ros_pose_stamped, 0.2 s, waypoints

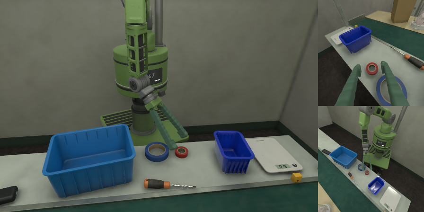R 601 -59 822, 58 34 -74, 50 -87 0, 84. Camera 1222 -483 1407, -78 40 -48, 46 89 1
pose: {position: {x: 0.6009, y: -0.0591, z: 0.8215}, orientation: {x: -0.901, y: -0.241, z: -0.347, w: 0.095}}
gripper: {position: 0.0839}

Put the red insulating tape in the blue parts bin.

pose: {position: {x: 0.6071, y: -0.0575, z: 0.8095}, orientation: {x: -0.901, y: -0.241, z: -0.347, w: 0.095}}
